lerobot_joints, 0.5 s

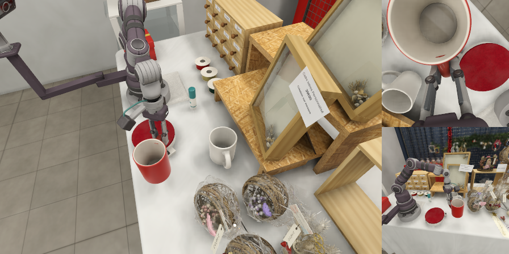R joints -14 39 -21 75 -18 60 49, 336 3 150, 11 -8 -99, -57 -82 0, 13. Camera 686 15 588, -63 13 -77, 29 95 -8
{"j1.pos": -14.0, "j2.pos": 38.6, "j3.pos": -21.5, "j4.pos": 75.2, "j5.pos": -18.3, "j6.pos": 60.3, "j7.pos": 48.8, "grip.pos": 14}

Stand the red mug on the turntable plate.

{"j1.pos": -41.1, "j2.pos": 2.2, "j3.pos": -25.1, "j4.pos": 122.5, "j5.pos": 11.1, "j6.pos": 52.7, "j7.pos": 66.2, "grip.pos": 0}
